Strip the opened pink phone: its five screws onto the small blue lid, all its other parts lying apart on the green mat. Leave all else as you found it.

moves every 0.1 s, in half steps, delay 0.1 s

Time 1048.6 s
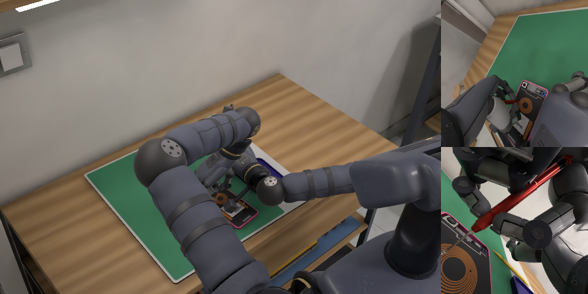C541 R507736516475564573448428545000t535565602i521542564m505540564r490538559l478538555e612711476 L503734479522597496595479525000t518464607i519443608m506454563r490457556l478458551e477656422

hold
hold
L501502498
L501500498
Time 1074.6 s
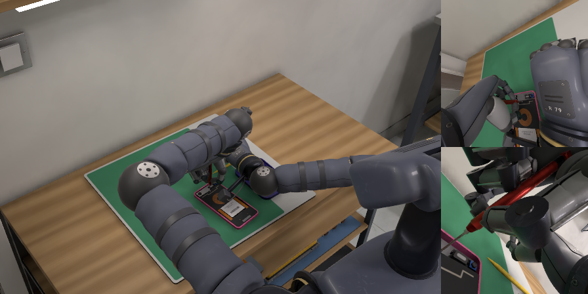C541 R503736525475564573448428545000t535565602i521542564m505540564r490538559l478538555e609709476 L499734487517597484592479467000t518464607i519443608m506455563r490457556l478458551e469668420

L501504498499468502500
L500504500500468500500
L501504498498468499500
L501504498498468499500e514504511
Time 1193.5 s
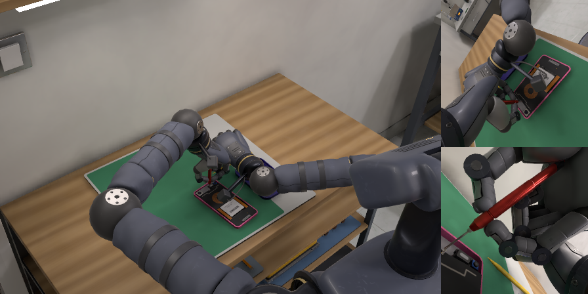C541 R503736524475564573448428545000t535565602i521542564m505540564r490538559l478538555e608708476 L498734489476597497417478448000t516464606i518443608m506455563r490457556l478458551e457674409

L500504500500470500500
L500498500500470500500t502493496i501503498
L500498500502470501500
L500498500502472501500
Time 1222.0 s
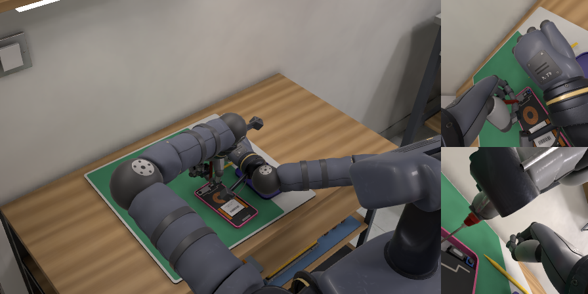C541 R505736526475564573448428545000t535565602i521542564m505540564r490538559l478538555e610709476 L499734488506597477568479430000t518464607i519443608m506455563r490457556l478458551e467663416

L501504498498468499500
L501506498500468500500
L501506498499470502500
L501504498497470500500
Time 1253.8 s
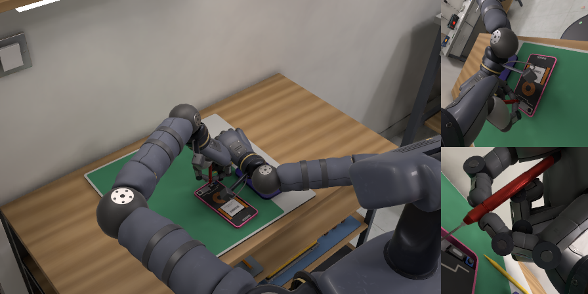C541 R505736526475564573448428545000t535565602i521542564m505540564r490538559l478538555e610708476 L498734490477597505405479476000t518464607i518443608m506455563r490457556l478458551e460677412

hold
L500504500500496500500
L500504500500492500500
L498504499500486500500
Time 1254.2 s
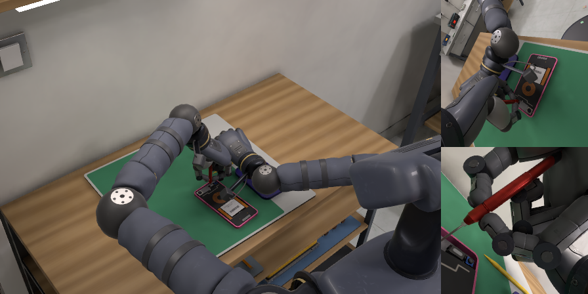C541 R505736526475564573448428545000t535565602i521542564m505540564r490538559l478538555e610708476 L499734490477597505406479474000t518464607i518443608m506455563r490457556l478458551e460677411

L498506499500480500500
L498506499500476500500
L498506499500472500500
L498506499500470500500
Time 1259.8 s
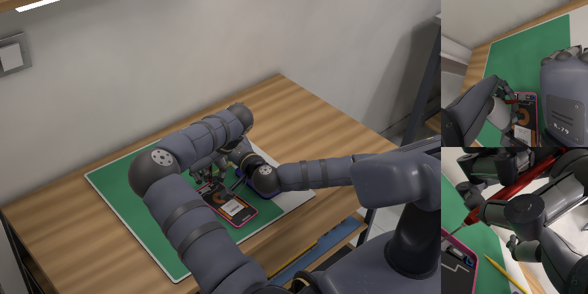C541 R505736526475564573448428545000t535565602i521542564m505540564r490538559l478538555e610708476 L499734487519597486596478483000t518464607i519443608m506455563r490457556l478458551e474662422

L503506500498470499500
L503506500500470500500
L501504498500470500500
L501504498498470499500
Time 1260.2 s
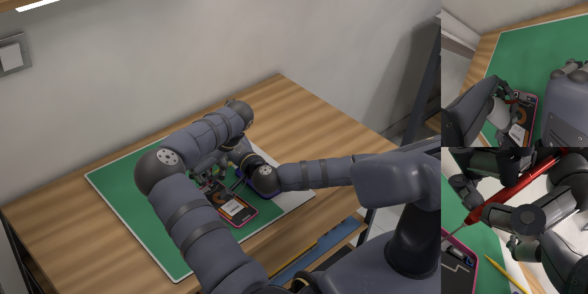C541 R505736526475564573448428545000t535565602i521542564m505540564r490538559l478538555e610708476 L500734487522597491598479505000t518464607i519443608m506455563r490457556l478458551e476664424

L503506500498470499500e514502509
L503504500499476502500
L503504500499484502500
L500506500498492499500
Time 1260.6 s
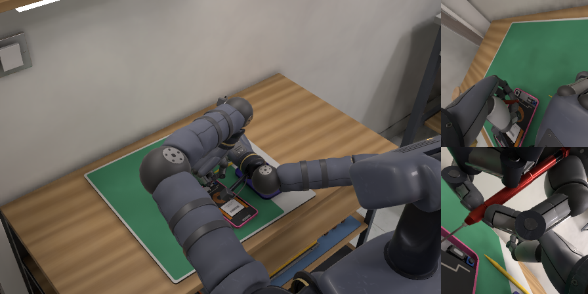C541 R505736526475564573448428545000t535565602i521542564m505540564r490538559l478538555e610708476 L500734488523597495595479524000t518464606i519443608m506455563r490457556l478458551e478664426

hold
hold
L500504500500500500500
hold
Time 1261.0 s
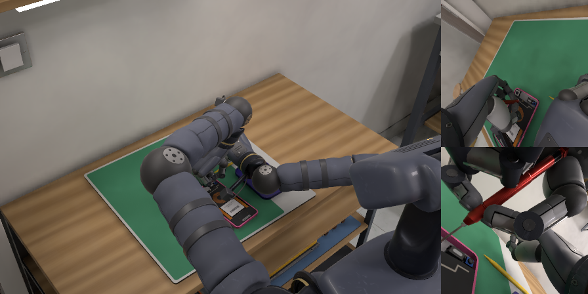C541 R505736526475564573448428545000t535565602i521542564m505540564r490538559l478538555e610708476 L500734488524597495594478526000t518464606i519443608m506455563r490457556l478458551e479665426

hold
L500502500
L500500500
L502498501
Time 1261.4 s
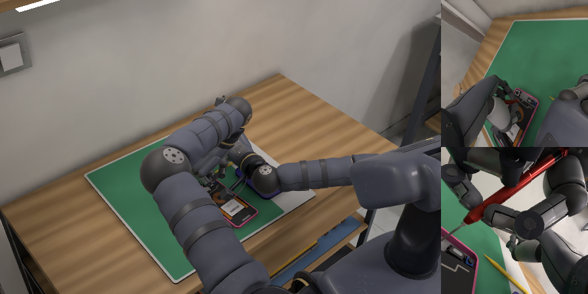C541 R505736526475564573448428545000t535565602i521542564m505540564r490538559l478538555e610708476 L500734488524597495594478526000t518464607i519443608m506455563r490457556l478458551e479664426

L500494500
L500492500
L501492498
hold
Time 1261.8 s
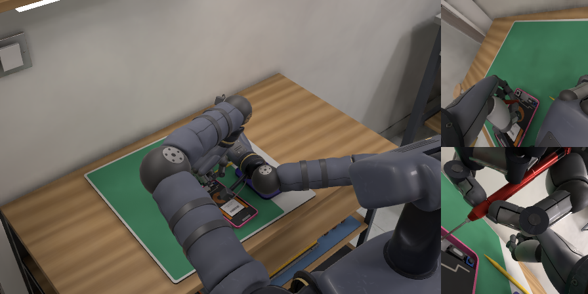C541 R505736526475564573448428545000t535565602i521542564m505540564r490538559l478538555e610708476 L500733488524597495594478526000t518464607i519443608m506455563r490457556l478458551e479664426

hold
hold
hold
Lt500491495
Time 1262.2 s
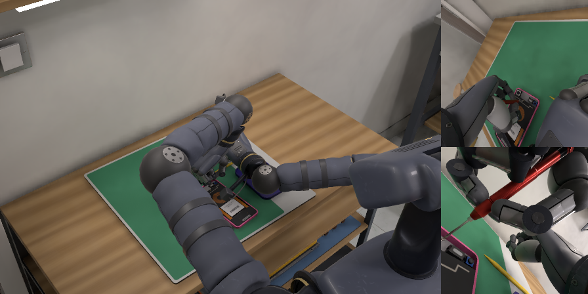C541 R505736526475564573448428545000t535565602i521542564m505540564r490538559l478538555e610708476 L500733487524597495594478526000t518464607i519443608m506455563r490457556l478458551e479664426

hold
hold
hold
hold
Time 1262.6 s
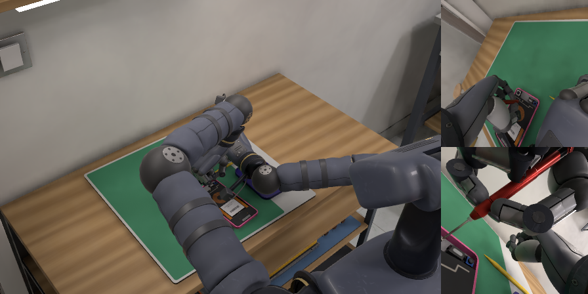C541 R505736526475564573448428545000t535565602i521542564m505540564r490538559l478538555e610708476 L500733487524597495594478526000t517464607i519443608m506455563r490457556l478458551e479664426

R509496502 L500490500
R521492507 L502482501500502500500
R537490512 L512478502500506500500
R553492515 L526480503500508500500
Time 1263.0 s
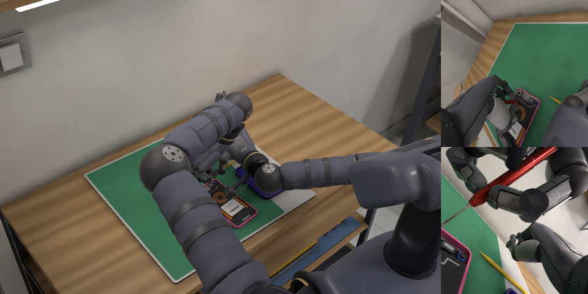C541 R508735527475564573448428545000t535565602i521542564m505540564r490538559l478538555e612708477 L500730488524597495594478525000t517464607i519443608m506455563r490457556l478458551e479663425

R567496519e562490510 L545488509500508500500t501493496i501503498
R575498523e569488508 L561496514500508500500
R576498524e573490503 L571500515500508500500
R576502524e571492499 L574500514500508500500i500504499
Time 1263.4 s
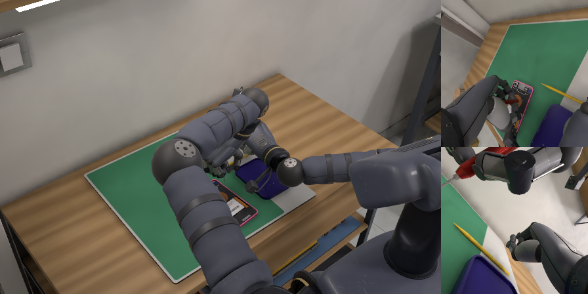C541 R522734531475563573448428545000t535565602i521542564m505540564r490538559l478538555e625706479 L511728490523597493596478519000t518464606i519442608m506455563r490457556l478458551e484662428

R569504521e562492497 L574500514500508500500
R558506517 L573500516500510500500
R539508512 L568500515500510500500e549518520
R525508508 L559502513500508500500e540532518
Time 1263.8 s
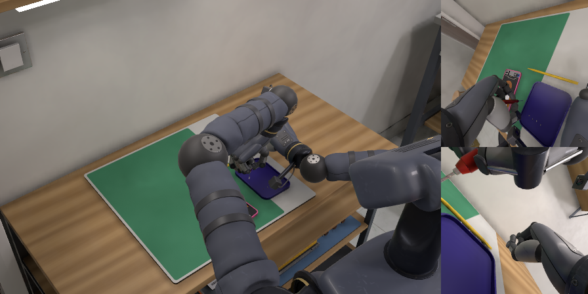C541 R537735536475564573448428545000t535565602i521542564m505540564r490538559l478538555e639705478 L527728493523597491597478512000t518464606i518443608m506455563r490457556l478458551e496663434

R510504503 L538514508500506500500e524536512
L517524504501506498500e506536508
L506524502e499530504
L499518502500502500500e497522500
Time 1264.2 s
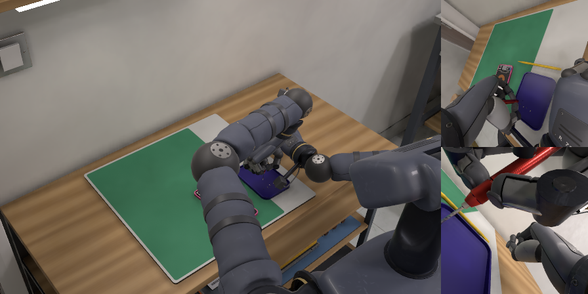C541 R539736536475564573448428545000t535565602i521542564m505540564r490538559l478538555e642705477 L534732495523597490597478508000t518464606i518443608m506455563r490457556l478458551e501670437

R500500500 L499512502e500518503
L500510500e500508500
L499508502e502504501
L497504503
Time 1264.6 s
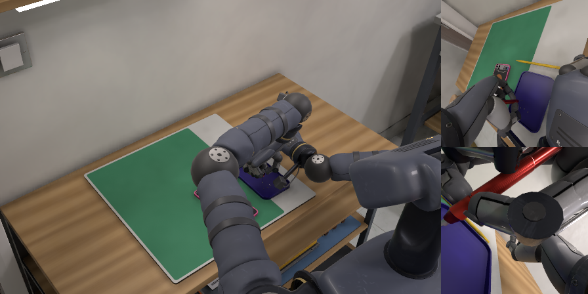C541 R539736536475564573448428545000t535565602i521542564m505540564r490538559l478538555e642705477 L534735495523597490597478507000t518464606i518443608m506455563r490457556l478458551e501674437

L495502506
L493506505
L494504508
L494504508
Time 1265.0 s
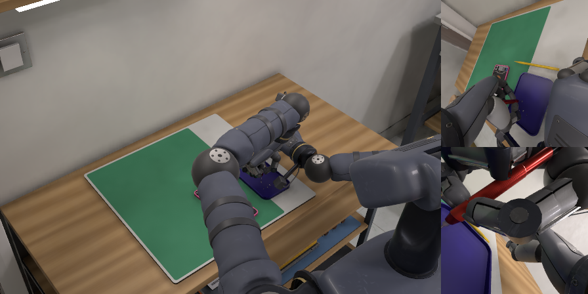C541 R539736536475564573448428545000t535565602i521542564m505540564r490538559l478538555e642705477 L533735496523597490597478507000t518463606i518443609m506455563r490457556l478458551e502675437

L494502508
L494498508
L495496506
L496492505
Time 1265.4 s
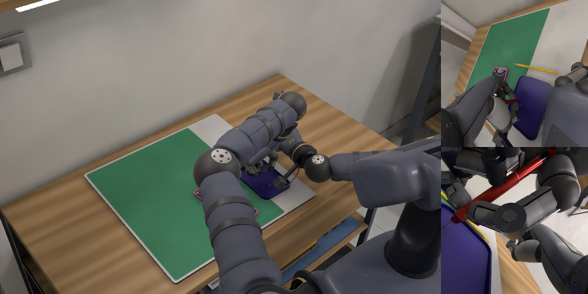C541 R539736536475564573448428545000t535565602i521542564m505540564r490538559l478538555e642705477 L532735498523597490597478507000t518463606i518443609m506455563r490457556l478458551e502675437

L497488503
L499484502
L500486500
L500492500t500494497i501505498r500500501
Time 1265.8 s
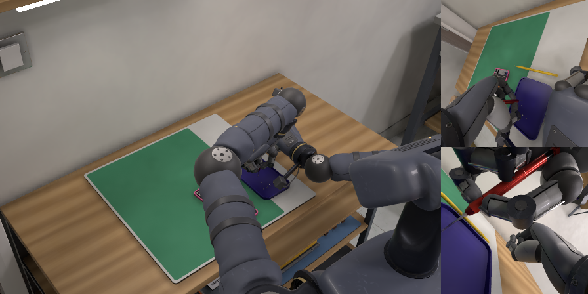C541 R539736536475564573448428545000t535565602i521542564m505540564r490538559l478538555e642705477 L531733499523597490597478507000t518463606i518443609m506455563r490457556l478458551e503674437

L500496500
hold
hold
hold
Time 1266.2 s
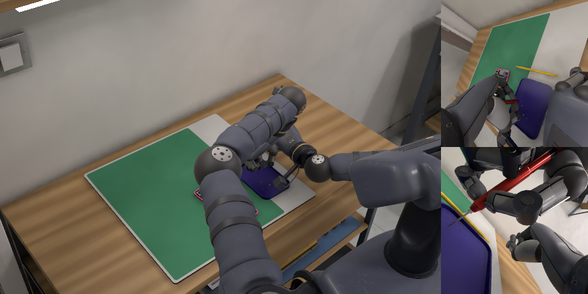C541 R539736536475564573448428545000t535565602i521542564m505540564r490538559l478538555e642705477 L531732499523597490597478507000t517464607i518443609m506455563r490457557l478458551e503674437

hold
L500488500
L500476500
L501462498
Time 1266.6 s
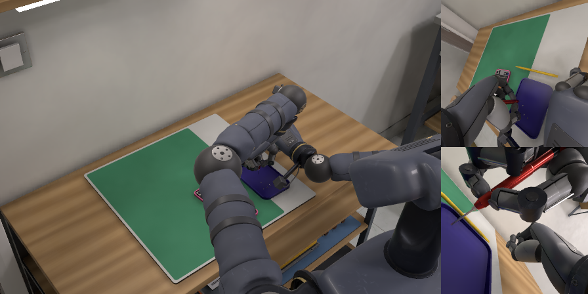C541 R539736536475564573448428545000t535565602i521542564m505540564r490538559l478538555e642705477 L531730499523597490597478507000t517464607i518443609m506455563r490457557l478458551e503673437

L500450497
L498430499
L497416497500502500500e507452495
L492424491500508500500e493452489
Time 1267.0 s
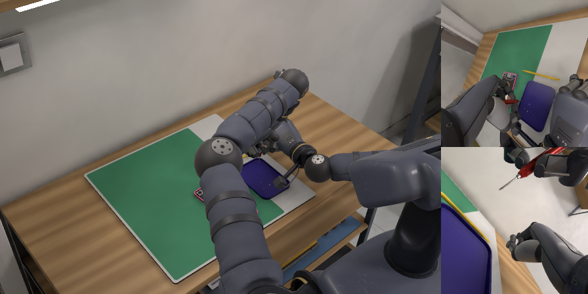C541 R539736536475564573448428545000t535565602i521542564m505540564r490538559l478538555e642705477 L531718499523597490597478507000t517464607i518443609m506455563r490457557l478458551e503668437

L486440483500514500500
L486462486503524500500
L488482490507532501500e464466481
L492490491507536501500e464466478
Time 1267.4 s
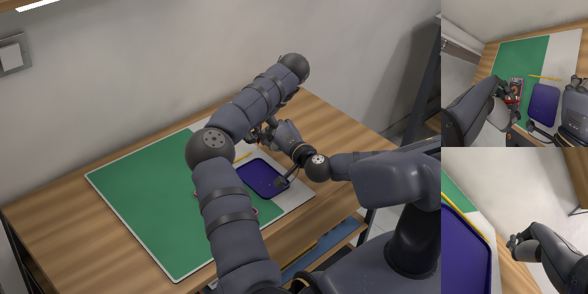C541 R539736536475564573448428545000t535565602i521542564m505540564r490538559l478538555e642705477 L529707496521597489597478493000t517464607i518443609m506455563r490457557l478458551e499659434

L492492488507536501500e461480481
L490492490507536501500e460488480
L489494488507536501500
L489494488507536501500
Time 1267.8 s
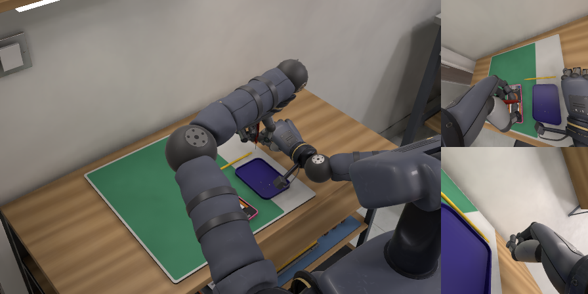C541 R539736536475564573448428545000t535565602i521542564m505540564r490538559l478538555e642705477 L527705494517598489592480465000t517464607i518443609m506455563r490457557l478458551e490654429

L490494487507536501500
L489494485506536499500
L487496484506536499500
L486498486507536501500
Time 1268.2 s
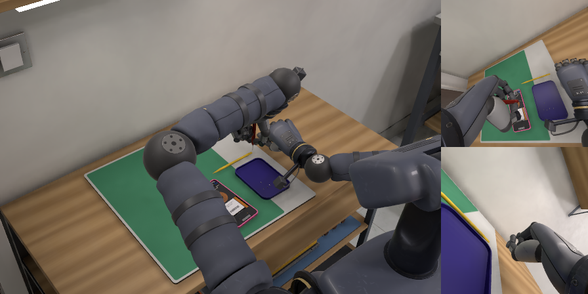C541 R539736536475564573448428545000t535565602i521542564m505540564r490538559l478538555e642705477 L524704491514599490579483441000t517464607i518443609m506455563r490457557l478458551e481653424

L486498486507536501500
L487496484507536501500
L487496484507536501500
L487498484507536501500
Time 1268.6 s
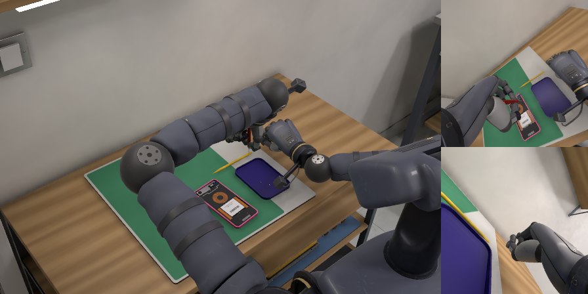C541 R539736536475564573448428545000t535565602i521542564m505540564r490538559l478538555e642705477 L521703488510599492559488421000t517464607i518443609m506455563r490457557l478458551e472655418

L487498484507536501500
L487498487507536501500
R503494500 L487496487506536499500
R512468505 L487496484506536499500
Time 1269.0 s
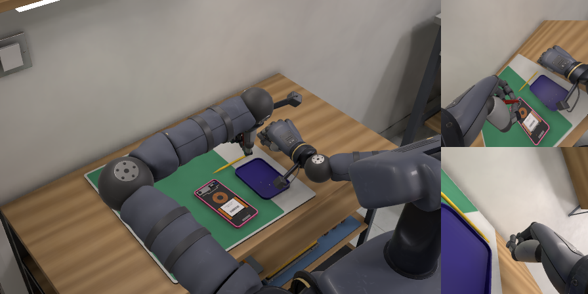C541 R539736536475564573448428545000t535565602i521542564m505540564r490538559l478538555e642705477 L518703485507600495535493407000t517464607i518443609m506455563r490457557l478458551e463657411

R521438509 L486498483507536501500
R522434508 L487498484507536501500
R516450506e520464504 L487496484507536501500
R509472505 L487498484507536501500
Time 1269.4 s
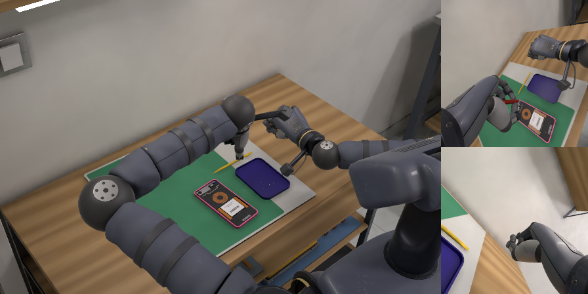C541 R542725538475564573448428545000t535565602i521542564m505540564r490538559l478538555e646700478 L515702481506600498509498400000t517464607i518443609m506455563r490457557l478458551e456661403

L486498486506534499500
L486498486506536499500
L486496486507536501500t502494498i501505497
L487496484507536501500e480510465
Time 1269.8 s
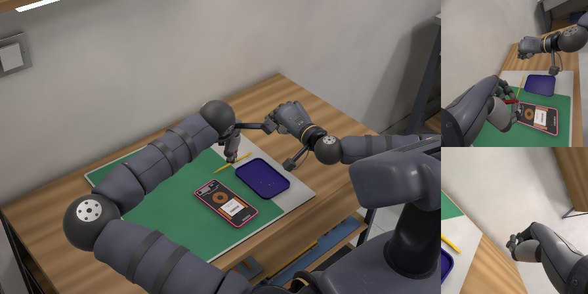C541 R543722538475564573448428545000t535565602i521542564m505540564r490538559l478538555e647697478 L512702478506600502481503402000t517464607i518443609m506455563r490457557l478458551e450665396

L487498484507536501500e485512472
L484498484507536501500t501495497i501504497e485516472
L484498484507536501500t500496497i500503498m500501502r500500501l501501501e486522476
L486496486507536501500r500501502l501501502e490520481
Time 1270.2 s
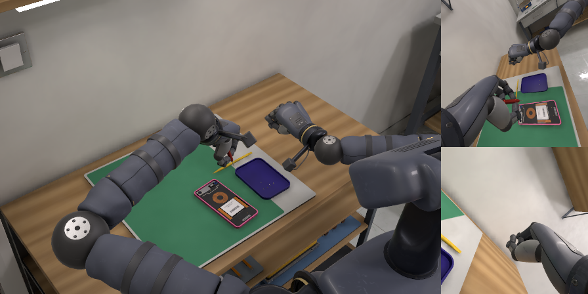C541 R543722538475564573448428545000t535565602i521542564m505540564r490538559l478538555e647697478 L509701475506600506456508411000t518463607i519443608m506455563r490457557l478458551e447669389

L487498484506536499500t500496498m500501503e491516482
L487498484506536499500
L486498486507536501500
L486498486507538501500
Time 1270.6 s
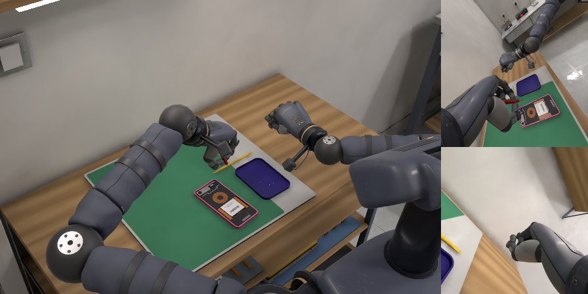C541 R543722538475564573448428545000t535565602i521542564m505540564r490538559l478538555e647697478 L506701472508599509433512426000t518464607i518443608m506456566r490458559l479459553e445672385

L486496486507534501500
L492498491504522501500
hold
hold
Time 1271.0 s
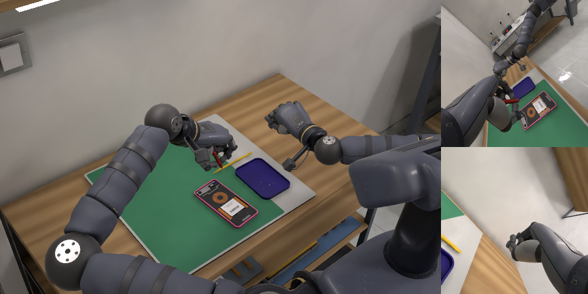C541 R543722538475564573448428545000t535565602i521542564m505540564r490538559l478538555e647697478 L504700470509599512420514442000t518464607i518443608m506456566r490458559l479459553e444676384

hold
B500500501
B502500509
B506500525
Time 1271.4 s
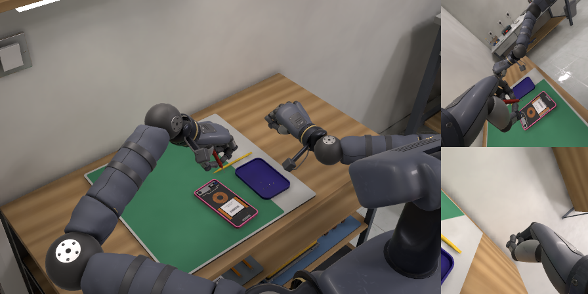C541 R543722538475564573448428545000t535565602i521542564m505540564r490538559l478538555e647697478 L504700469509599511420514442000t518464607i518443608m506456566r490458559l479459553e444676384

R497500500 L496500499 B509500543
B512501557
R494500498 B514501565
B515501567
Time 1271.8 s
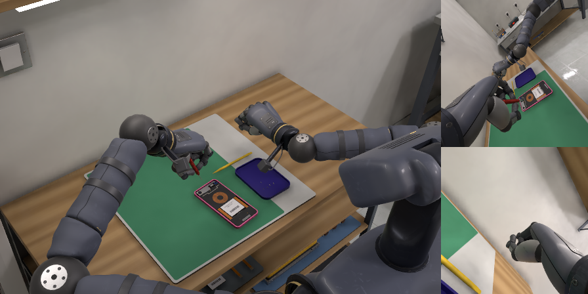C541 R517722535465564569442428537000t535565602i521542564m505540564r490538559l478538555e632697488 L488700462507599512429514431000t518464607i518443608m506456566r490458559l479459553e441676372

B514501564
B512501557
B510501544
B507500528
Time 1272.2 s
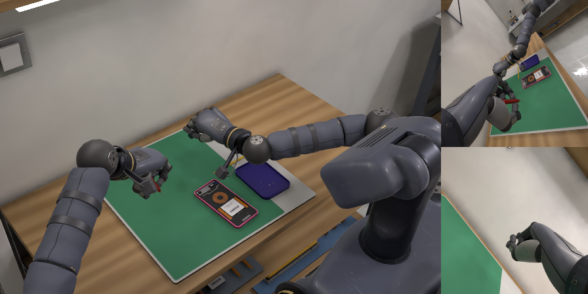C541 R484723526453564561436428526000t535565602i521542564m505540564r490538559l478538555e604697501 L468701448505599514442514420000t518464607i518443608m506456566r490458559l479459553e439676350

R504498501
R507498504 L505498504
R506498502 L506498502
hold
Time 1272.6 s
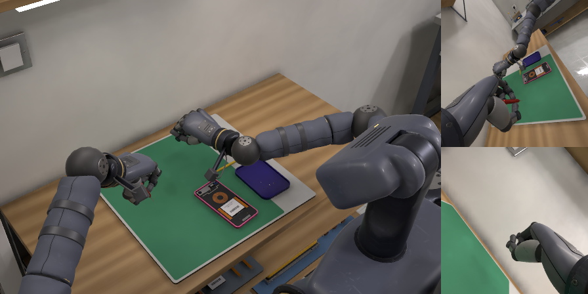C541 R478722524451564560435428524000t535565602i521542564m505540564r490538559l478538555e597697504 L465700446505599514445514418000t518464607i518443608m506456566r490458559l479459553e439676345

hold
hold
hold
hold
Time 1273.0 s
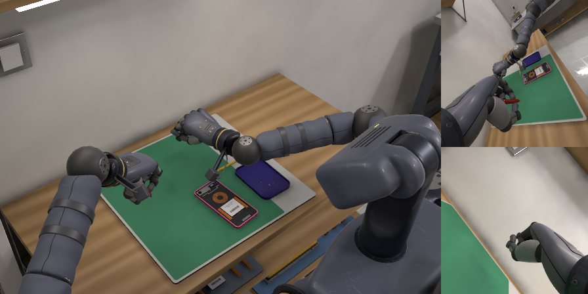C541 R478722524451564560435428524000t535565602i521542564m505540564r490538559l478538555e597697504 L465700446505599514445514418000t518464607i518443608m506456566r490458559l479459553e439676345

Rt500498502i500497504
Rt499486512i500495528m500501502
Rt494458523i500516554m501501505r500500502l501500501
Rt484441521i497555556m501501506r500501505l501500502
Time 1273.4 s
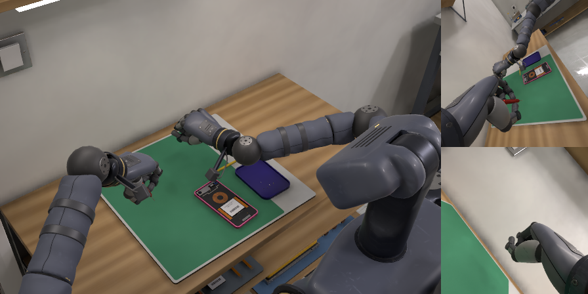C541 R479722524451564560435428524000t535556610i520535579m505541565r490538559l478538555e597697504 L465700446505599514445514418000t518464607i518443608m506456566r490458559l479459553e439676345

Rt484443509i496565534m501502507
Rt486459499i495550506m500502505l500501503
Rm500502504l500501503
Rt496491498r500501501
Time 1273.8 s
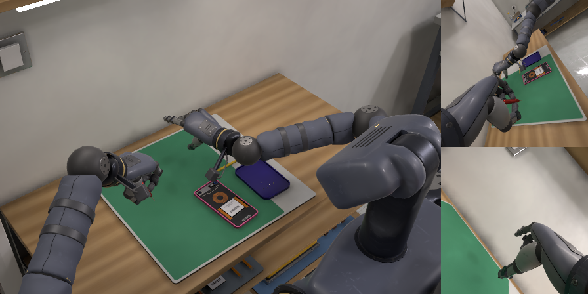C541 R479722524451564560435428524064t518493625i516602625m506543573r490539564l478538558e597697504 L465700446505599514445514418000t518464607i518443608m506456566r490458559l479459553e439676345

Rt498497499i499502499r500501501
Rr500501501
Rr500501501
hold
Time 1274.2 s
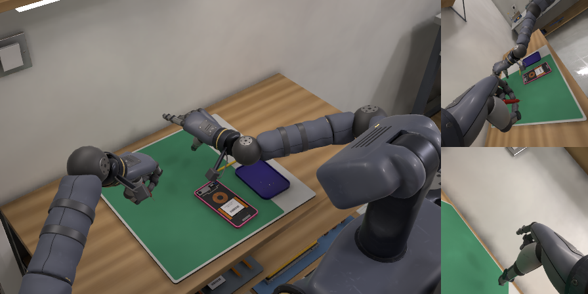C541 R479722524451564560435428524072t515488623i515605624m506543574r490540565l478539559e597697504 L465700446505599514445514418000t518464607i518443608m506456566r490458559l479459553e439676345

R505496488493498502500t500509502i500486502r500500501
R511490465479496506500t500512501i500482497
R515486450470494509500t500512501i500484495
R516484446467492509500t500509498i500487485
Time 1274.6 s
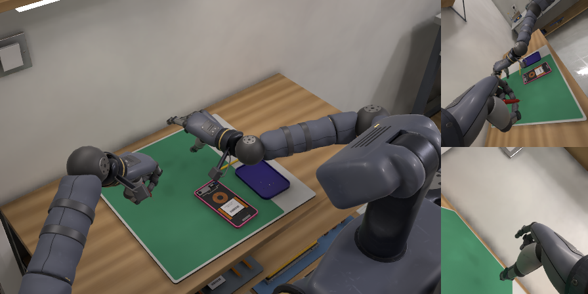C541 R480721519448568552437429530054t515497625i515589623m506543574r490540566l478539560e599697504 L465700446505599514445514418000t518464607i518443608m506456566r490458559l479459553e439676345

R518486447465492508500t500510493i501488486
R515486447465492508500t500512485i501489489e523486504
R515486447467492509500t501511484i502490496
R516486446468492507500t501511488i501490499 Lt500495497i500502499r500500501l500500501
